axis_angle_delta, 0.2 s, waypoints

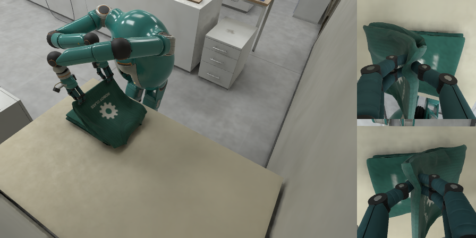R 309 42 210, -3 23 -97, -11 97 23, 3, tips 0 -11 145, 12 9 146, -12 10 147. L 511 52 207, -3 24 -97, 10 -97 -24, 1, tips 0 -2 143, 12 -20 146, -12 -21 145. Base. Camera 916 907 1098, -55 -33 -76, -60 80 9

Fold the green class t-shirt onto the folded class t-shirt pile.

right position: 0.2 -1.7 -1.7; rotation: -0.95 0.27 0.14 0.6; gripper: 0.0; thumb: 0.0 3.1 -2.0; index: 0.0 -2.5 -1.3; middle: 0.0 -2.6 -1.4
left position: 0.2 -1.7 -1.8; rotation: -0.96 -0.29 -0.03 0.6; gripper: 0.0; thumb: 0.0 -2.4 -1.8; index: 0.0 2.4 -0.9; middle: 0.0 2.1 -0.8
base: 0.0 0.0 0.0
